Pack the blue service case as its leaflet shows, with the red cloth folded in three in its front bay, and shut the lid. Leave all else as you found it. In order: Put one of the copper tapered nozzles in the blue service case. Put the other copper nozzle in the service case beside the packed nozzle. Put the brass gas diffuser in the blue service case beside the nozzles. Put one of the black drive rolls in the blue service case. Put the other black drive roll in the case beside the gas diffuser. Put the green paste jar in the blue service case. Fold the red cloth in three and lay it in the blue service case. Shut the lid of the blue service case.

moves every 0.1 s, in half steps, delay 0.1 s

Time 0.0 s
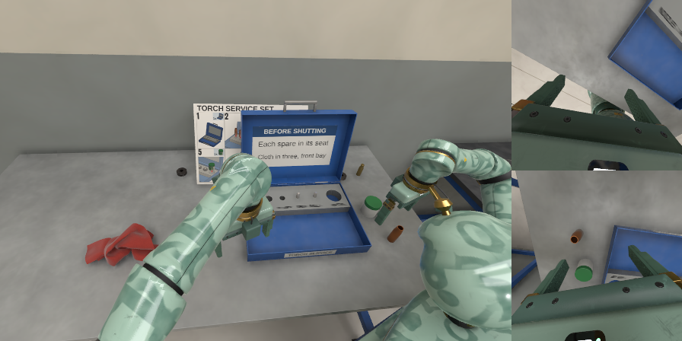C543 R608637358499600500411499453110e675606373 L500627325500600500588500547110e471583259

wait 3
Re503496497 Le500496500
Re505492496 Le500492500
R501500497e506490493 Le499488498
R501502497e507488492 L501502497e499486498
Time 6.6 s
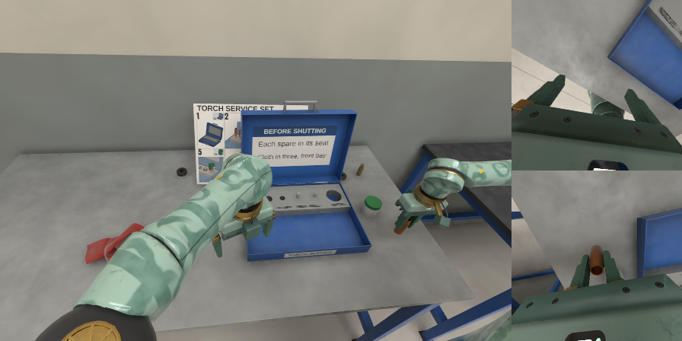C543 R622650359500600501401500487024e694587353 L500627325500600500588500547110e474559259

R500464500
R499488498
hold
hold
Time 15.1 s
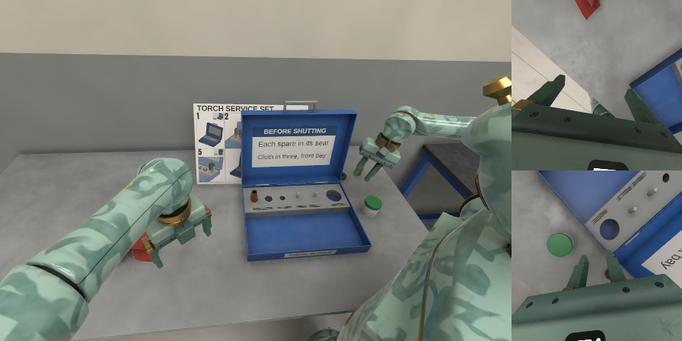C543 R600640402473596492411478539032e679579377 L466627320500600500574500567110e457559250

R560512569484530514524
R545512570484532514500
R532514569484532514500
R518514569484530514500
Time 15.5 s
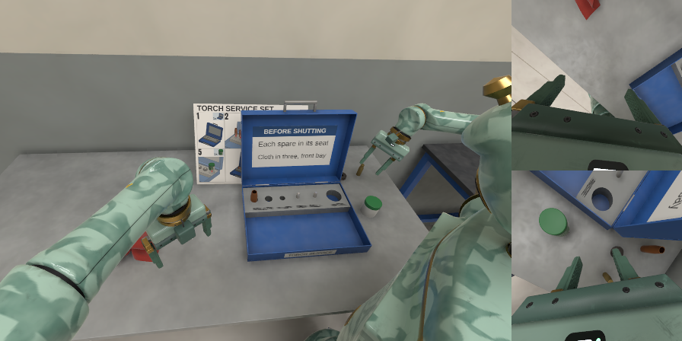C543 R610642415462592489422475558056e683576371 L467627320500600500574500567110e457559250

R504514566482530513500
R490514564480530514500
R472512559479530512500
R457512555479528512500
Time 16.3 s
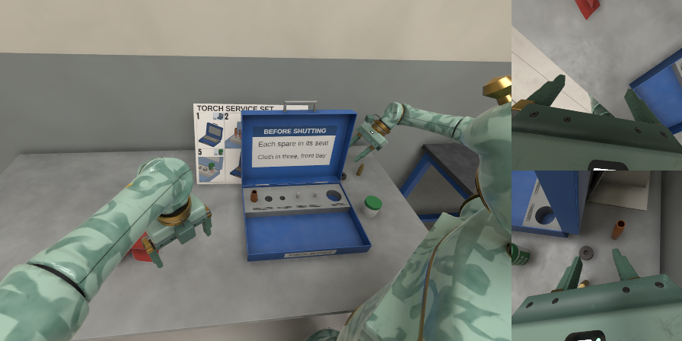C543 R599647441439577484460488591056e667587386 L467627320500600500574500567110e458559250

R397500521480522509500
R413500511484516508500
R440498508489510505500
hold
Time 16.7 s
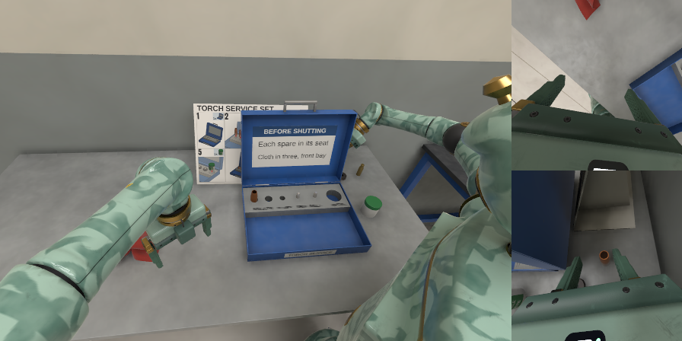C543 R580648445431570481473500596056e653592393 L466627320500600500574500567110e458559250

R493498499501502502500
R499498498
hold
hold
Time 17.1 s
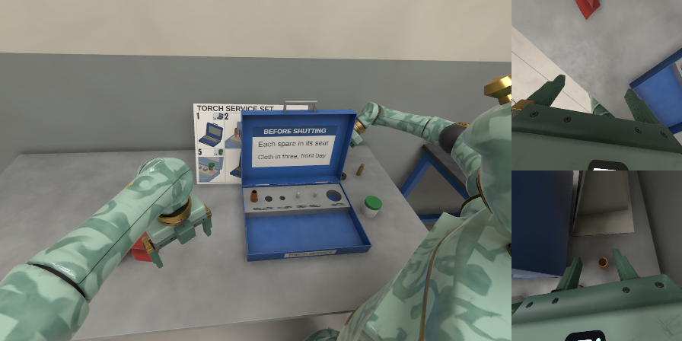C543 R578647445430569482474500597056e651593393 L467627320500600500574500567110e458559250

R495512504
R493528508
R494538505
R499542503
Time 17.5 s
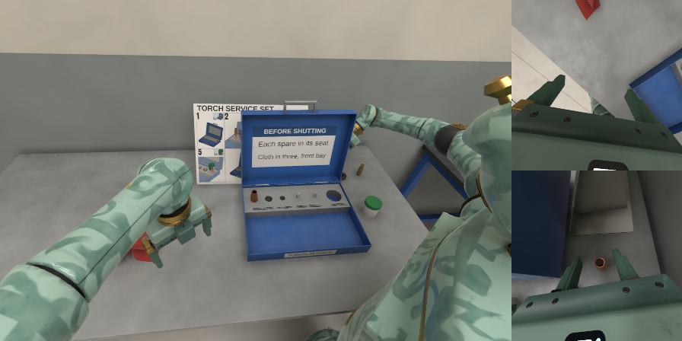C543 R577651446430569482474500597056e649594394 L467627320500600500574500567110e458559250

R502540499
R502536499
R500520500
R500508500
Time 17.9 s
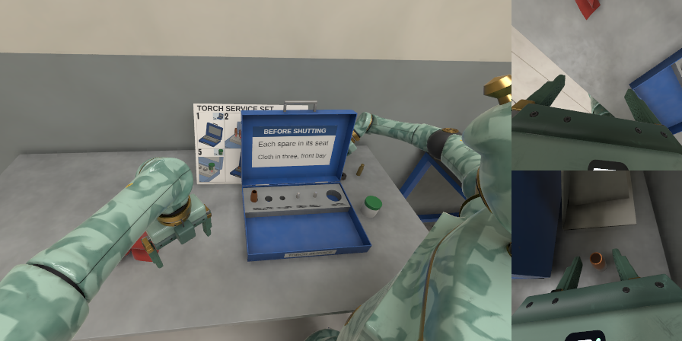C543 R577659447430569482474500597056e645598394 L467627320500600500574500567110e458559250

hold
R502498499500500500463
hold
hold
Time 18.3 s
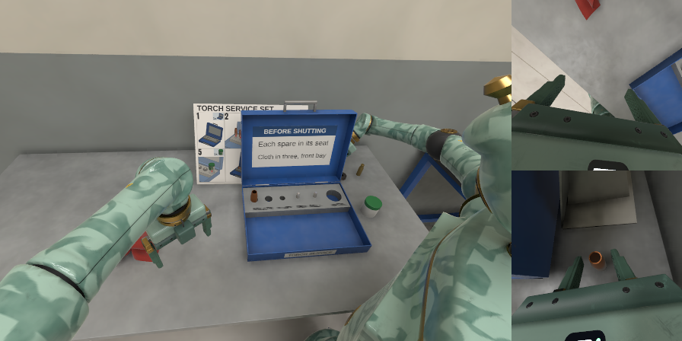C543 R577660447430569482474500597051e645599394 L467627320500600500574500567110e458559250

hold
hold
R499500498500500500494
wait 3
R510476493
R523456487500502500500
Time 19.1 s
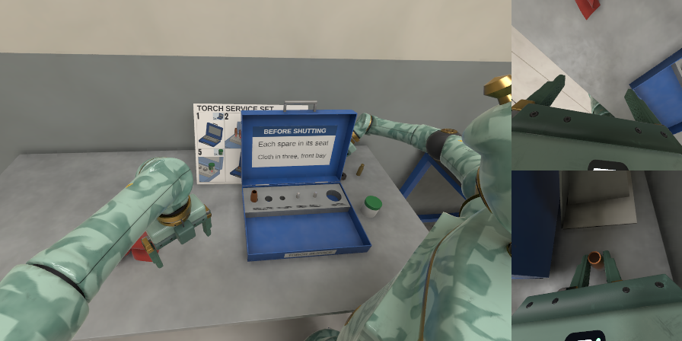C543 R577660446430569481474500597024e645599394 L466627320500600500574500567110e458559250

R553454471500506500500
R579468453500506500500
R588474438497506499500
R581470428497506499500
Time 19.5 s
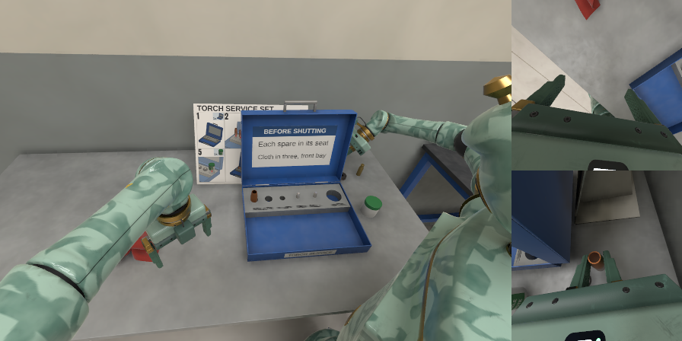C543 R589652440430570485478499598024e660592389 L467627320500600500574500567110e458559250

R563466416498506501500
R544462405498506501500
R515462398498506501500
R488464398500506500500
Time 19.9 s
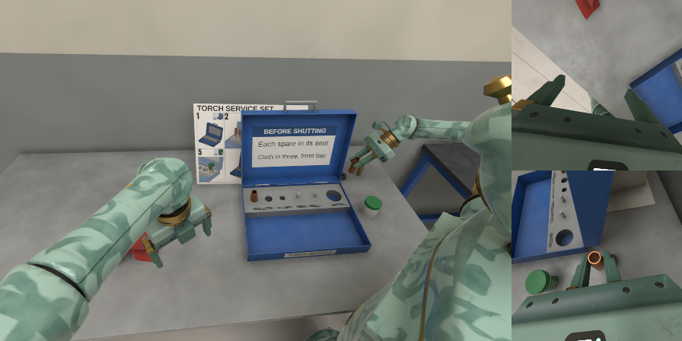C543 R600646425430570488483500598024e679580377 L467627320500600500574500567110e458559250

R457472407500508500500
R437478415498508501500e509490487
R418484427498508501500e496510506
R408488439500508500500e481522526
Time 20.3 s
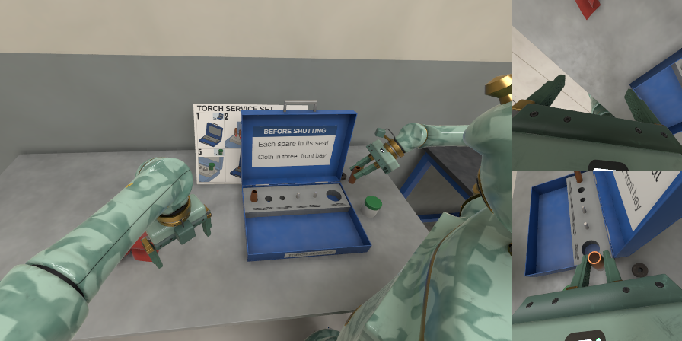C543 R591640404430571492489500599024e685573369 L466627320500600500574500567110e458559250

R402496448498508501500
R398496459499510503500
R397506463501510502500
R393508472501510502500
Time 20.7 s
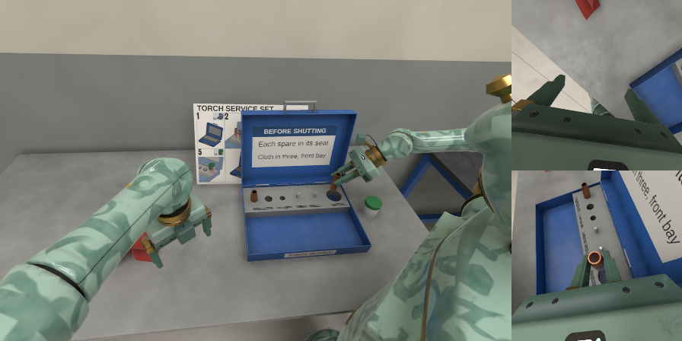C543 R570639394429571497495500600024e678580377 L467627320500600500574500567110e458559250

R392512479500512500500
R394514485500512500500
R392516490501512502500
R392518495501512502500
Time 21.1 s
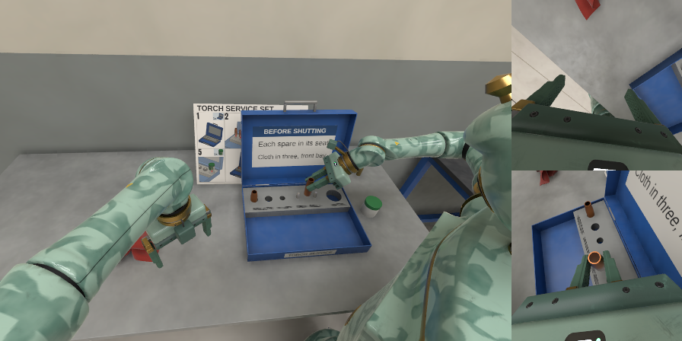C543 R547642390429570502503500600024e661593388 L467627320500600500574500567110e458559250

R393522496501514502500
R396522499500514500500
R410520500500512500500
R432516500502508499500
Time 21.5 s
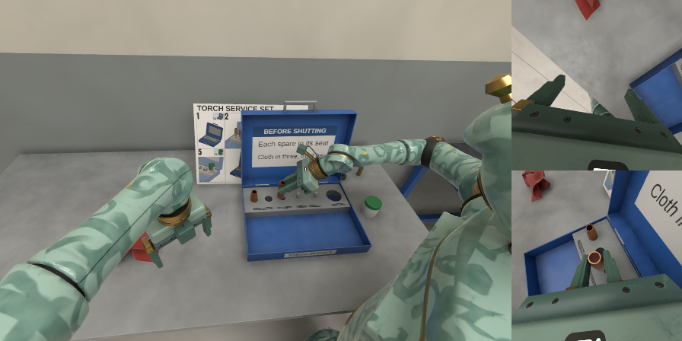C543 R527646389429570507510501599024e639605393 L466627320500600500574500567110e458559250

R463510501
R489504501500502500500
hold
R503500501
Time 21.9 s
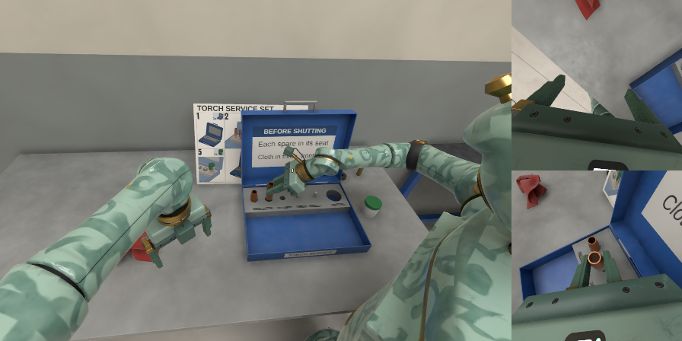C543 R518648389429570510514500599024e629609393 L466627320500600500574500567110e458559250

R501502502
R500506509
R501510513
R502508508
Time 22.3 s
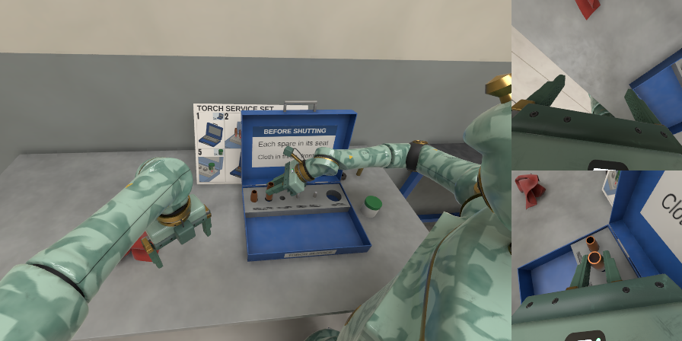C543 R518649390429570510514500599024e629609393 L466627320500600500574500567110e458559250

R501504502
R500500500
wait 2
R500502500
R499506498
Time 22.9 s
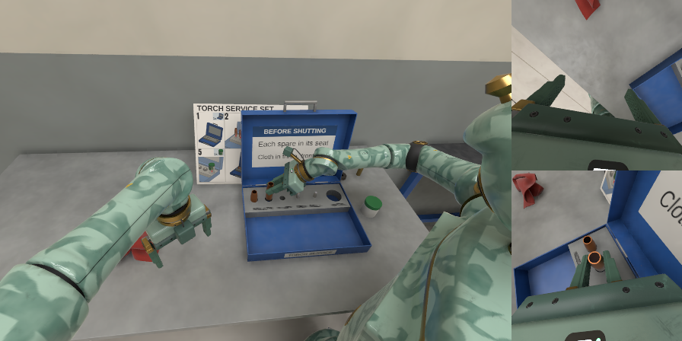C543 R518650391429570510514500599024e629610393 L466627320500600500574500567110e458559250

R499508498
R501510497
R502514499
R502518499
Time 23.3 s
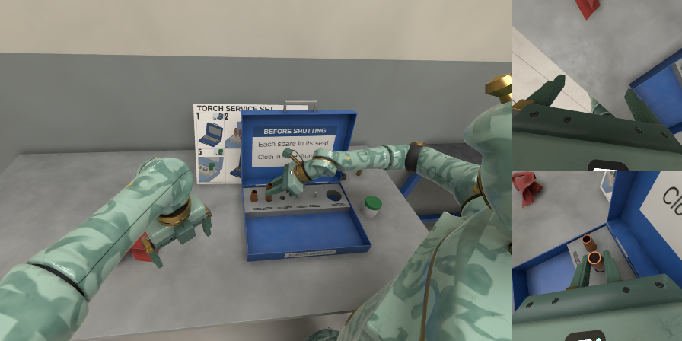C543 R517651391429570510514500599024e629611393 L466627320500600500574500567110e458559250

R500526500
R501534497
R502526499
hold
